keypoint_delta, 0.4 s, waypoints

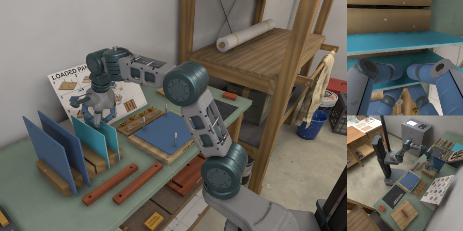R -273 510 754, -23 96 18, -8 -21 97, 18, tips 0 -18 158, 17 0 158, 0 19 158, -17 0 158. Base. Camera 666, 1 54 84, 100 -2 0

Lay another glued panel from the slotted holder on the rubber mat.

R500500500498496517501503482t500508498i489500497m500489497r511500497 B500500500
